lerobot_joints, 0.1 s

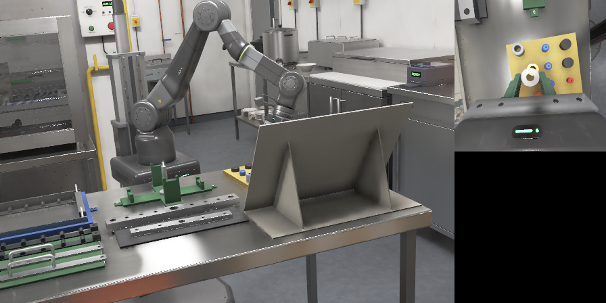R joints -35 47 76 -17 75 -37, 541 188 85, -8 -40 -92, -98 18 0, 39. Torso joints 470. Base. Camera 1858 -686 524, -85 47 -26, 50 86 -8
{"j1.pos": -35.3, "j2.pos": 46.7, "j3.pos": 76.1, "j4.pos": -16.7, "j5.pos": 75.4, "j6.pos": -37.2, "grip.pos": 35, "t1.pos": 469.6, "forward.pos": 0.0, "left.pos": 0.0, "turn_left.pos": 0.0}

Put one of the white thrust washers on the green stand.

{"j1.pos": -31.8, "j2.pos": 42.4, "j3.pos": 83.0, "j4.pos": -18.2, "j5.pos": 72.3, "j6.pos": -39.2, "grip.pos": 26, "t1.pos": 469.6, "forward.pos": 0.0, "left.pos": -0.1, "turn_left.pos": 0.0}
